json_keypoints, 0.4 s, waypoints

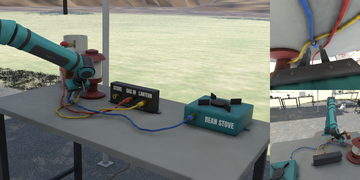R 656 -175 42, 32 54 -78, -86 51 0, 29. Base. Camera -694 -1003 521, 91 33 -27, 35 -94 3
{"arm": {"points": [618.4, -239.8, 135.4, 677.4, -187.8, 41.5, 635.1, -163.0, 41.5]}, "base": [0.0, 0.0, 0.000]}

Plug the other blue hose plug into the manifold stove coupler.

{"arm": {"points": [626.0, -229.1, 109.7, 683.0, -176.0, 15.6, 643.1, -152.9, 15.7]}, "base": [-0.1, 0.1, 0.000]}
